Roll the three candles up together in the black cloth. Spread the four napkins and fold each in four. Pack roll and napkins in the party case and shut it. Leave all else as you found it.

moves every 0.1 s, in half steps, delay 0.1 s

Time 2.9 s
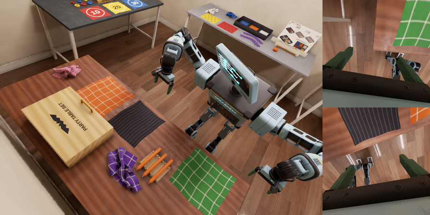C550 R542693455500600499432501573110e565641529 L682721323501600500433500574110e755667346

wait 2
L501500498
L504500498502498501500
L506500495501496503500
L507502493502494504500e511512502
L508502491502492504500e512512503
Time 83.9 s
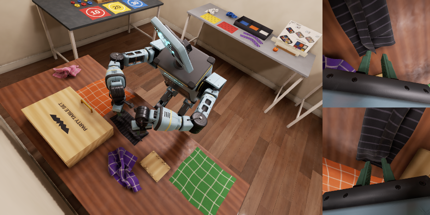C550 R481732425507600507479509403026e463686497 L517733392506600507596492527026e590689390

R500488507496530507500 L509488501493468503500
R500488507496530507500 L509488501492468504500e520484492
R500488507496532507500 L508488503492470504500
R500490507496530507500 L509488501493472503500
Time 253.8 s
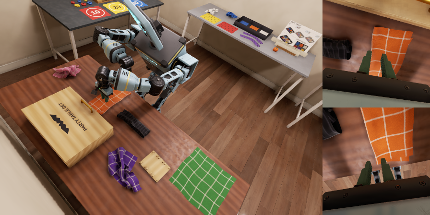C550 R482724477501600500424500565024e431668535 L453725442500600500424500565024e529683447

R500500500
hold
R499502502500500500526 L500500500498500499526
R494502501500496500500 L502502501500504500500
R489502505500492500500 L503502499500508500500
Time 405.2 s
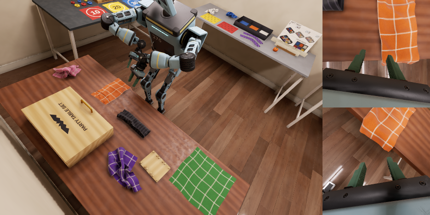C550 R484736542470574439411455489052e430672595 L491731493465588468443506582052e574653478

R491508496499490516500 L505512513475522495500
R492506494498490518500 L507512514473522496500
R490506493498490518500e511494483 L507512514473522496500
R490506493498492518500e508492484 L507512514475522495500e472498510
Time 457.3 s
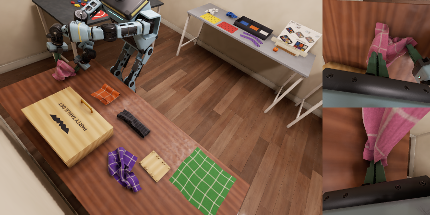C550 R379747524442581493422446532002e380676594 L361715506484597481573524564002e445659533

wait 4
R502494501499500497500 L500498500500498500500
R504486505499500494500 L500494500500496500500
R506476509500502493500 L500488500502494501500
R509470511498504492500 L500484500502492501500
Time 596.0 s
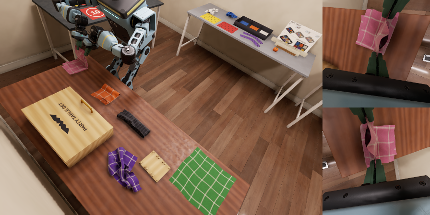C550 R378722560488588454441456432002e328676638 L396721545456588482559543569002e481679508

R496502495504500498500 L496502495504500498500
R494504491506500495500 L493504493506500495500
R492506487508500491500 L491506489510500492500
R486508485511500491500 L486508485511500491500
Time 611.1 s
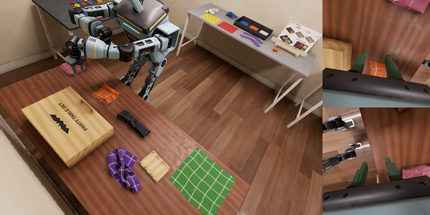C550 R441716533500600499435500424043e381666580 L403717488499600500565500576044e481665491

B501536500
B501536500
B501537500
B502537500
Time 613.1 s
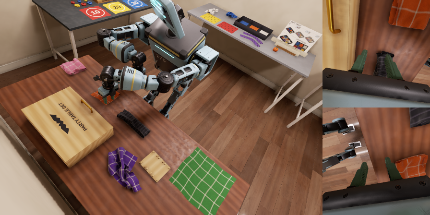C550 R503716475500600499434500424043e444666522 L465717430499600500565500576044e544665433

B502541499
B501542500
B501541500
B502541500
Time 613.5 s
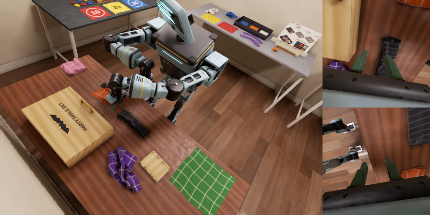C550 R514716464500600499434500425043e454666513 L476717420499600500565500576044e553665423

B502541499
B501541499
B501540500
B502540500
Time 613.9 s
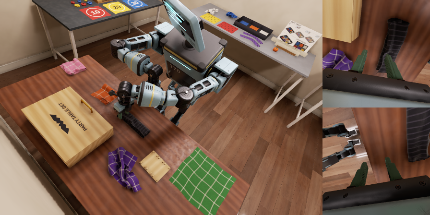C550 R527716452500600499434500425043e467666501 L489717408500600500565500576044e566665411

B502539500
B501539499
B501539499
B502539500
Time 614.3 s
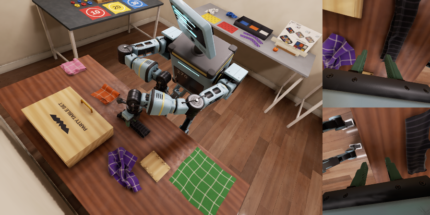C550 R540716440500600499434500425043e479666489 L501717396500600500565500576044e579665399

B502538500
B501537500
B501536500
B501536500
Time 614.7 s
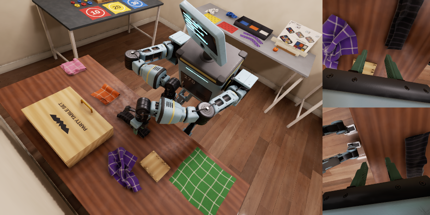C550 R553716428500600499434500425043e494666475 L515717383500600500565500576044e594665385

B501535499
B502534499
B502534500
B501533500
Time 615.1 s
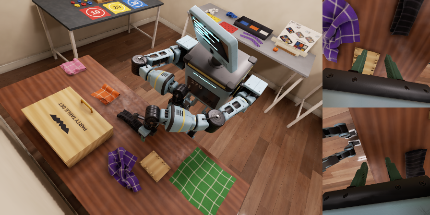C550 R563716419500600499434500425043e502666467 L524717374499600500565500576044e602665377

B501532500
B501532500
B501531500
B501530499
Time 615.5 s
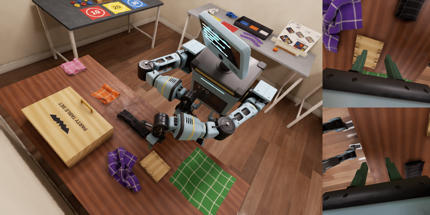C550 R575716408500600499434500425043e515666455 L536717363499600500565500576044e614665365

B501529499
B501528500
B501526500
B501525500
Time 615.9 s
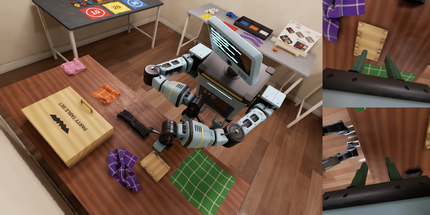C550 R584716399500600499434500425043e524666447 L545717355499600500566500576044e623665357

B501525500
B501524500
B501523500
B501522500
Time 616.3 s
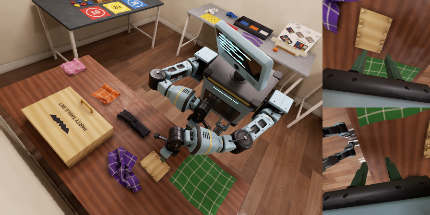C550 R590716393500600499434500425043e530666442 L551717348499600500566500575044e629665351

B501520499
B501519499
B501518500
B500517500
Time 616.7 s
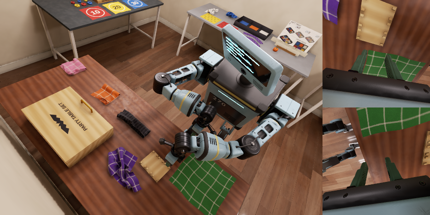C550 R597716386500600499434500425043e538666434 L558717341499600500566500575044e636665344

B500516500
B501515500
B501513500
B500512500
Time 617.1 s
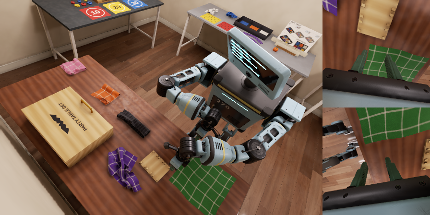C550 R602716381500600499434500425043e542666430 L563717337499600500566500575044e641665339

B500511500
B500510500
B501508500
B501507500
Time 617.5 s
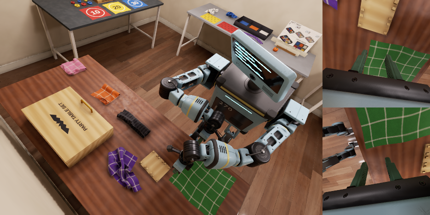C550 R605716378500600499434500425043e545666427 L567717334499600500566500575044e644665337

B500506500
B500504500
B500503500
hold
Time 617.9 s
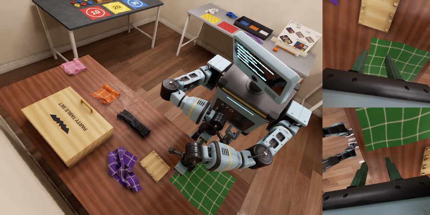C550 R607716376500600499434500425043e547666425 L568717332499600500566500575044e646665335

hold
hold
hold
R500504500 L500504500
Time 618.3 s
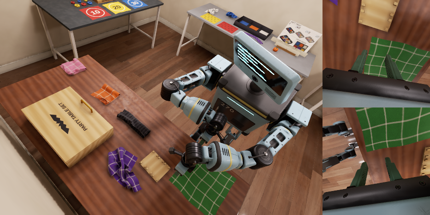C550 R607716376500600499434500425043e547666425 L568717332499600500566500575044e646665335

R502510501 L500510500
R502516501 L502518501
R502522501 L502524501
R504528501500498500500 L502530501
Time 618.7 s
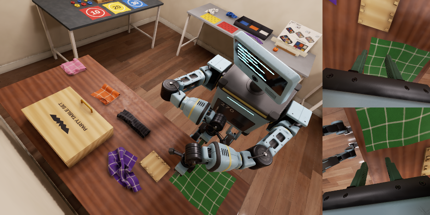C550 R608718377500600499434500425043e547667425 L569719332500600500566500575044e646666335

R504534501 L500534500
R503536502 L502536501500498500500
R503536502 L502538501
R505536503 L502538501
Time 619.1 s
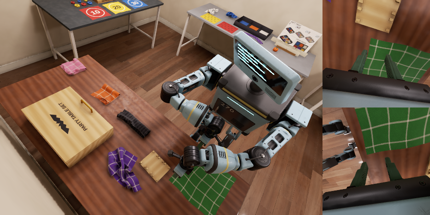C550 R608726377500600499434500425043e548672425 L569727332500600500565500576044e646671335

R505538503500498500500 L502538501
R504536501 L502536501
R503536502 L502538501
R503536502 L502538501
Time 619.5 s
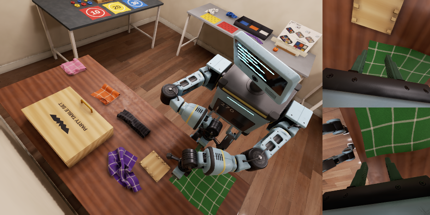C550 R609734377500600500435500424043e548677425 L569735333500600500565500576044e647675336

R503536502 L502538501500498500500
R502536501500498500500 L500538500
R502536501e503510499 L500536500
R502532501e504510498 L500532500
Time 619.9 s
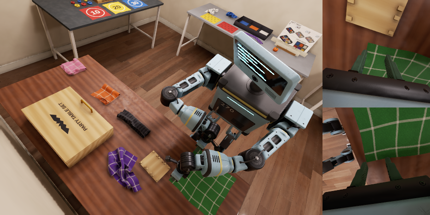C550 R610742378500600500436500424043e549681426 L570743333500600500564500576044e646680338

R500526500 L500524500
R500518500 L500518500
R500512500 L500512500
L500506500
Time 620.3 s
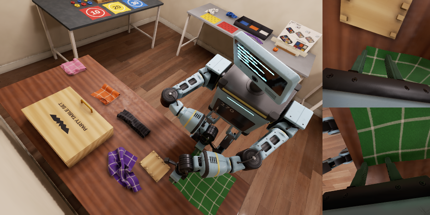C550 R610747377500600500436500424043e550683426 L570748333500600500564500577044e646682339

hold
hold
L500500500
R498500499
L502502501
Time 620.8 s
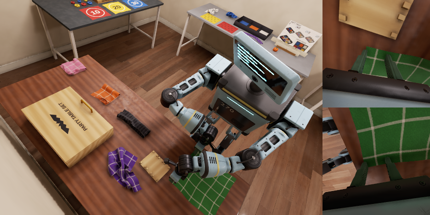C550 R610747377500600500436500423043e550683426 L570749333500600500564500576044e646682339

R498500499502500501500 L502502501499500497500
R500500500
L499500502
R500502500
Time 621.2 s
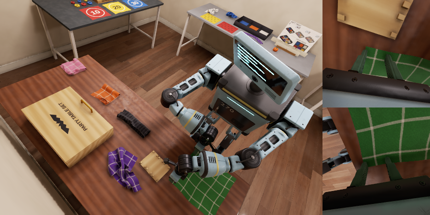C550 R610747377500600500436500424043e550683425 L570749333501600500565499576044e645682340

hold
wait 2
L500502500
hold
R500502500 L500502500
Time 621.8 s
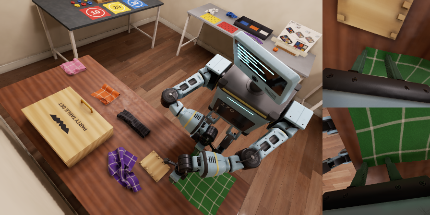C550 R610748377500600500436500423043e550683425 L570749333501600500564500576044e645682340

L500502500
R500504500
L500502500
R500502500 L500504500
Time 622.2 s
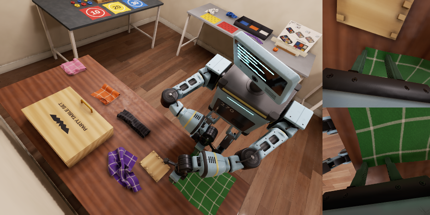C550 R610748377500600500436500423043e550684425 L570750333501600500564500576044e645682340

R500502500
hold
R500502500 L500502500
R500502500
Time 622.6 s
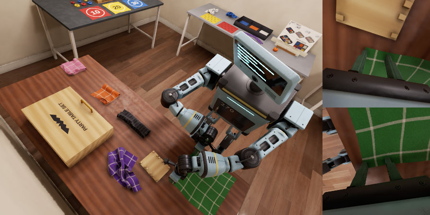C550 R610748377500600500436500423043e550684425 L570750333501600500564500576044e645683340

R499504502 L500502500
L500502500
R500502500 L502504501
R500500500 L500500500
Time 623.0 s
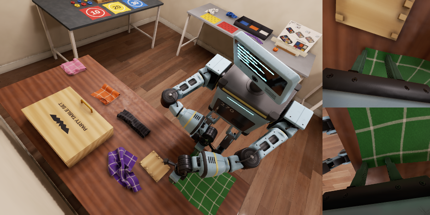C550 R610749377500600500436500423043e550684426 L570751333501600500564500576044e645683340

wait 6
R500502500
L500502500
R500504500
R500500500 L500500500
hold
hold
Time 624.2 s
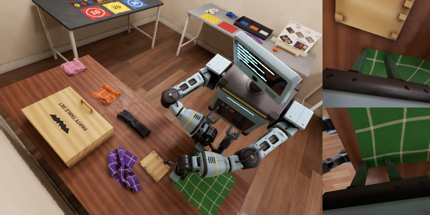C550 R610749377500600500436500423043e550684426 L570751333501600500564500576044e645683340

hold
hold
hold
hold
R500502500
L500502500
R500504500 L500504500
R500500500 L500500500
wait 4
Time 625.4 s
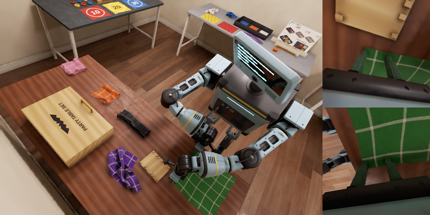C550 R610749377500600500436500423043e550684426 L570751333501600500564500576044e645683340

hold
hold
hold
L500502500
hold
L500504500
hold
L500500500
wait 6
R500502500 L500502500
R500504500 L501504498
R500506500
R500508500 L500506500
hold
R500506500
hold
hold
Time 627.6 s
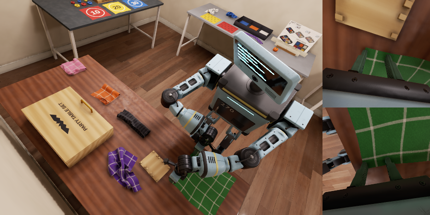C550 R610749377500600500436500424043e550684426 L570751333501600500564500576044e645683340

R500506500500500500497 L502506501500500500497
R498506499
R497506498500500500497 L503506502500500500497
R497506498500500500497 L503506502500500500497
R497506498500500500497 L503506502500500500497
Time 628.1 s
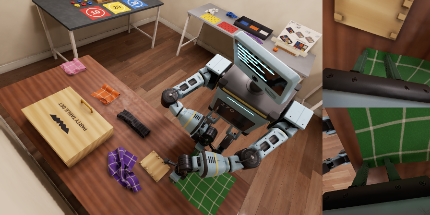C550 R610749377500600500436500423039e550684426 L570751334501600500564500576039e646683339

R495506497502500501497 L503506502500500500497
R495506497502500501497 L503506502500500500497
R496504495500500500497 L503506502500500500497
R495506497500500500497 L503506502500500500497
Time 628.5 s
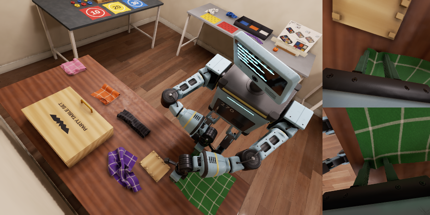C550 R609749377499600500436500423033e550684426 L571751334500600500564500576033e647683338

R495506497500500500497 L503506502500500500497
R497506498500500500497 L503506502500500500497
R495504497502500501497 L503506502500502500497
R495506497502500501497 L503506502500502500497
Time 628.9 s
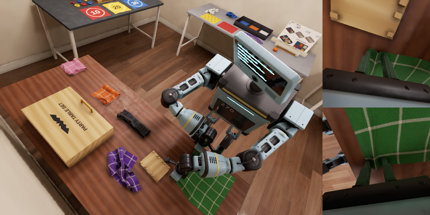C550 R609749376500600500436500423027e550684426 L571751335500600500564500576026e647684337

R497506498500500500497 L503506502500500500497
R497506498500500500497 L503508502498500499497
R495506497500500500497 L503506502498500499497
R495506497500500500497 L502506504501500498497
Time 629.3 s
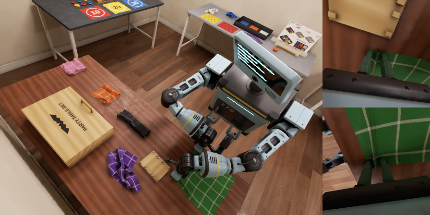C550 R608749375500600500436500423022e550684426 L572751335500600500565500576022e648684337

R495506497500502500497 L503508502501500498497
R495504497502502501497 L502506504500500500497
R495506497502500501497 L502506504500500500497
R498506496500500500497 L503508502500500500497
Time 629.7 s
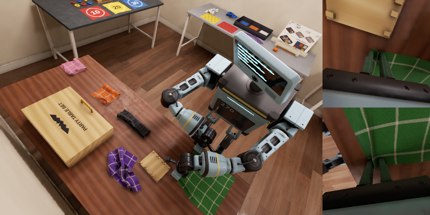C550 R608749375500600500435500424015e550684425 L572751336500600500565500576014e648684337

R497506498500500500497 L503506502500500500497
R497506498500500500497 L503506502500500500497
R497506498500500500497 L502506501500500500497
hold
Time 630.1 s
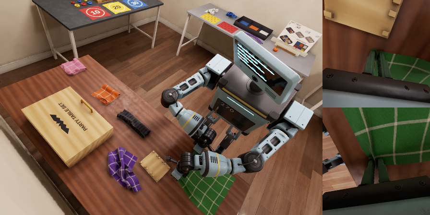C550 R607749374500600500436500424009e550684426 L573751336500600500565500576007e649684336

R498506499502500501497 L500506500500500500497
hold
R498506499500500500497
hold
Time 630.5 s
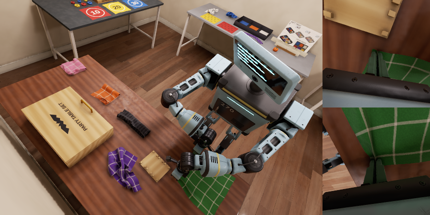C550 R607749374499600500436500423002e550684425 L573751337500600500565500576002e649684336

R499506502
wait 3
R499504502
R499502502 L500504500
R500500500 L500500500
R500496500 L500498500
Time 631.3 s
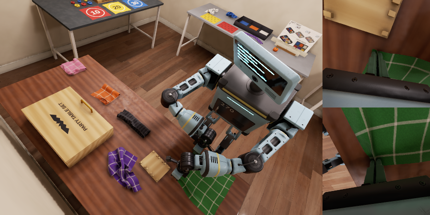C550 R607749374500600500436500424002e550684426 L573751337500600500565500576002e649684336

R500494500 L500494500
R500492500501500498500 L500492500
R500494500 L500494500
R498496499 L500496500
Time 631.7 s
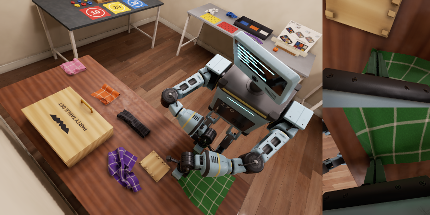C550 R607748374500600500436501424002e550683426 L573749336500600500565500576002e649684335

hold
hold
hold
B496500500
B483500500
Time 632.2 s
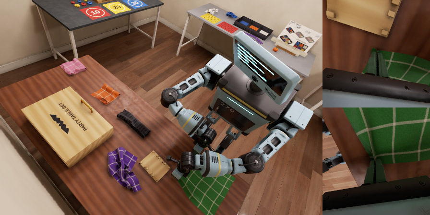C550 R607747374500600501436501424002e550683426 L573749337500600500565500576002e650684336

B468499500
L504494508500500500500 B457499500
L503494507 B457499500
B468499500
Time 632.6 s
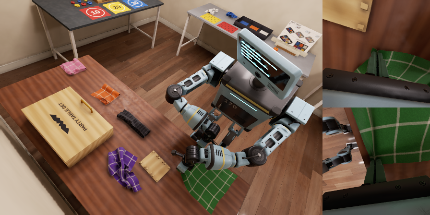C550 R616747385500600500436501424002e557683434 L582749348500600500565500576002e657684344

B486499500
hold
hold
hold
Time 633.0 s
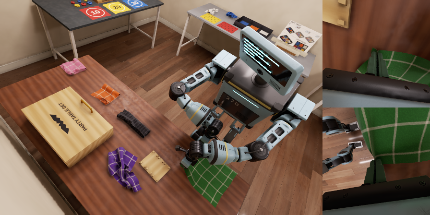C550 R620747389500600501436501424002e563683441 L585749351501600500565499576002e662683351

hold
hold
L500502500
hold
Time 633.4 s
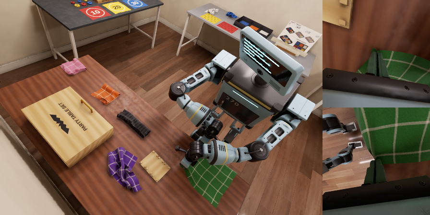C550 R620747389500600500436501424002e563683441 L585749352500600500565500576002e662683351

hold
hold
hold
hold
Re502514504
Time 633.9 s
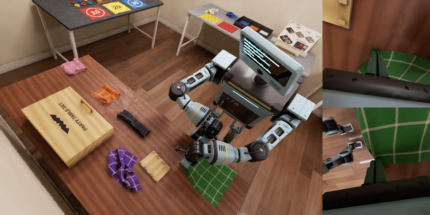C550 R620747389500600500436501424002e563683441 L586749352500600500565500576002e662684351

Re504528508
Re506534509
R501498498e507528507 L500498500
R503496499501500503500 L501494498502500501500
